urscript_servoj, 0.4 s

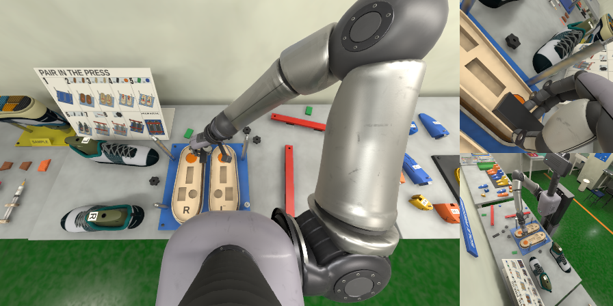R joints 133 4 36 122 -120 7 54, 340 99 927, 0 -1 -100, 4 100 -1, 22, tips 12 20 104, 20 54 105, 5 55 105, -8 36 46. Torso joints 793. Base. Head 0 66. Camera 110 -1 1443, 41 0 -91, 0 -100 0
servoj([2.3225, 0.0644, 0.6317, 2.1241, -2.0942, 0.1141, 0.9342])
rq_move(187)
set_thumb([0.012, 0.020, 0.104])
set_index([0.020, 0.054, 0.105])
set_middle([0.005, 0.055, 0.105])
set_ring([-0.008, 0.036, 0.046])
set_torso([0.793])
set_base([0.000, 0.000, 0.0000])
set_head([0.0002, 1.1505])

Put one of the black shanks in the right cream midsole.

servoj([1.8827, 0.0769, 0.9208, 2.0863, -2.2304, -0.3221, 0.8846])
rq_move(233)
set_thumb([0.013, 0.032, 0.102])
set_index([0.019, 0.049, 0.104])
set_middle([0.005, 0.050, 0.103])
set_base([0.000, 0.000, 0.0001])
set_head([0.0018, 1.1496])
